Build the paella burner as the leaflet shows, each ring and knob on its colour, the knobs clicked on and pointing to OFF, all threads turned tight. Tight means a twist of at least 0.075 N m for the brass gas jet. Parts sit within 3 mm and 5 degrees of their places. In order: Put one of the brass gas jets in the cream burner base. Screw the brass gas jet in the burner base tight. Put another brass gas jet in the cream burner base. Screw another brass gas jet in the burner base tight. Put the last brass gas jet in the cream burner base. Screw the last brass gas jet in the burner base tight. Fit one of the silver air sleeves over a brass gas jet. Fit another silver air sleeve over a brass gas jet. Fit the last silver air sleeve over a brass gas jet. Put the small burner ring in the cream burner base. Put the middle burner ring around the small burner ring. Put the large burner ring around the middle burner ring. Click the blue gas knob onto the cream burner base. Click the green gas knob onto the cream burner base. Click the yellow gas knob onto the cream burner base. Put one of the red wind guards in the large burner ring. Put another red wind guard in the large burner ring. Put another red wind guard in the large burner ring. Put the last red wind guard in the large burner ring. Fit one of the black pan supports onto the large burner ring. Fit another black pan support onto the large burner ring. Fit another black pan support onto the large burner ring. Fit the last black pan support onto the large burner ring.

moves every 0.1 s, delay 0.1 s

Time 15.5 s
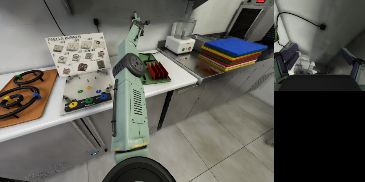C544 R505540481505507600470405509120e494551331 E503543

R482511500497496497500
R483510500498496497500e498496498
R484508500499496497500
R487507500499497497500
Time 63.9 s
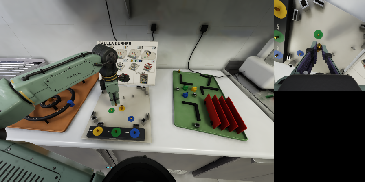C544 R471602338500600500464500593013e419549264 E503543

R493500496500493500500e500496492
R498500499e501496498
hold
hold
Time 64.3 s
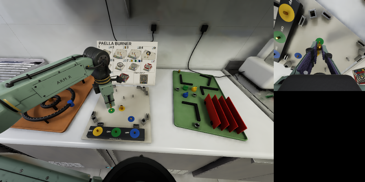C544 R466603335500600500451500587013e418548259 E503543

hold
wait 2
R500504500
R499508501
R499511501
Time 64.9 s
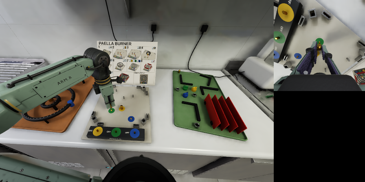C544 R466604335500600500451500587013e418548259 E503543

R499513500
R500513500
R500510500
R500506500
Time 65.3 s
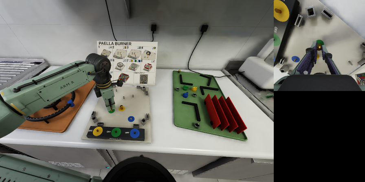C544 R466609336500600500451500587013e417551259 E503543

R501504499
hold
hold
R501501500500522500500e498507501
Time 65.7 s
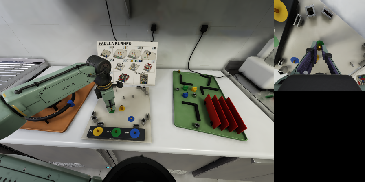C544 R466611336500600500451500587013e417552259 E503543

R501501500500545500500
R501501500500554500500e495520505
R501501500500554500500
R501501500500554500500e496518504
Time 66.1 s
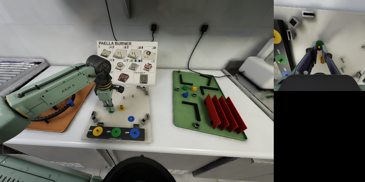C544 R466611336500600501511500599013e415557261 E503543

R501501500499554500500
R501501500499555500500
R501501500500554500500e499507502
R501501500500554500500e500496498
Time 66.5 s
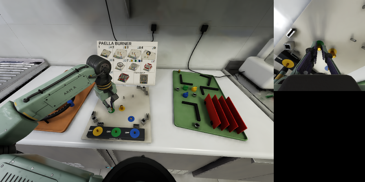C544 R466611336500600500578500562013e414565263 E503543

R500501500500555500500
R500501500500554500500e500502500
R500501500500553500500e501496499
R500501500500554500500e500502501
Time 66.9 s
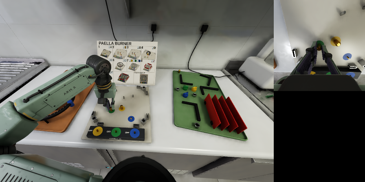C544 R466610335500600500599500487013e414565263 E503543

R500501500500554500500e500498499
R500501500500555500500e500498499
R501501500500553500500
R501501500500554500500e501498501
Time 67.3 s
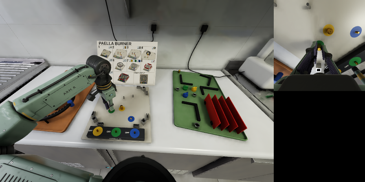C544 R466611335500600500560500420013e414564263 E503543

R501501501500554500500e501495500
R501501501500554500500e500501501
R501501501500555500500e500499500
R501501500500553500500e500500500
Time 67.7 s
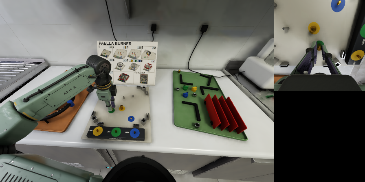C544 R466610335500600500484500401013e414565263 E503543

R501501501500553500500e499505501
R501501501500555500500e500499500
R501500501500554500500e500500501
R501500500500554500500e500499500
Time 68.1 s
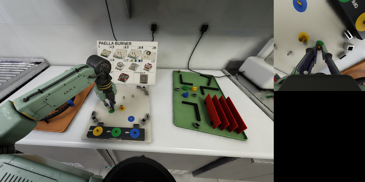C544 R466611335500600500418500442013e414564263 E503543

R501500500500554500500e500498499
R501500500500555500500e500502501
R501500500500550500500
R501500500500531500500
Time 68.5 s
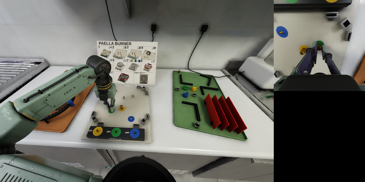C544 R465611335500600500402500518013e414565263 E503543

R502500500500511500500
hold
hold
R501500500500500500510
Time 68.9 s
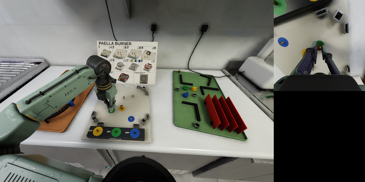C544 R466611335500600500407500536013e414568264 E503543

hold
hold
hold
R500500500500496500500
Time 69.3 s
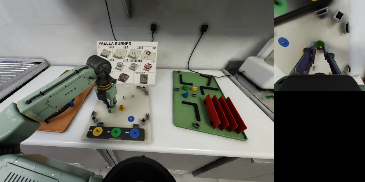C544 R466611335500600500407500536024e414568264 E503543

R500500500500477500500e501490497
R500500500500458500500
R500500500500448500500e502483495
R500500500500447499500
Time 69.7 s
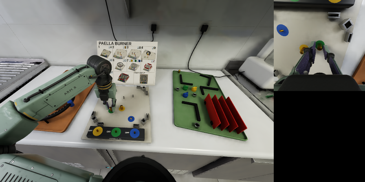C544 R466611336500600500400500495024e414565263 E503543

R500500500500446500500e503482494
R500500500500446500500e504479494
R500500500500447500500
R500499500500447500500e505480495
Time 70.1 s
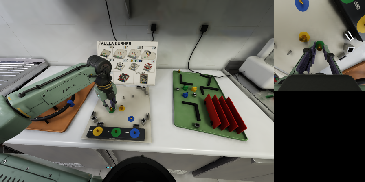C544 R466611336500600500435500424024e416557261 E503543

R500500500500447500500
R500500500500445500500e501496498
R500500500500447500500
R500500500500447500500e499503500
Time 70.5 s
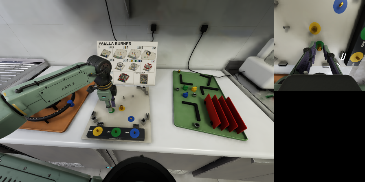C544 R466611336500600500508500400024e417551260 E503543

R500499500500446500500
R500500500500447500500e499501499
R499500500500446500500e499501499
R500500500500446500500
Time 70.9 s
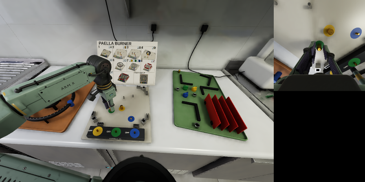C544 R466611336500600500576500435024e417551259 E503543

R500500500500445500500e500501500
R500500500500447500500e499504500
R500501500500447500500e498506501
R500500500500446500500
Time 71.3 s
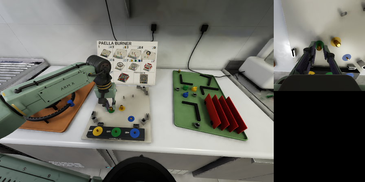C544 R466611335500600500599500511024e417551259 E503543

R501500500500447500500e499502500
R500500500500446500500
R500500500500446500500e500501500
R500499500500446500500e500500500
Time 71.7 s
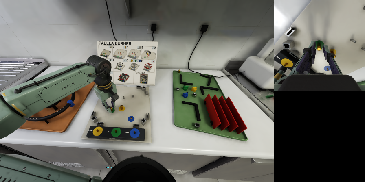C544 R466611335500600500563500578024e417551259 E503543

R500500500500446500500e501497500
R500500500500446500500e499502500
R500500500500446500500
R500500500500450500500
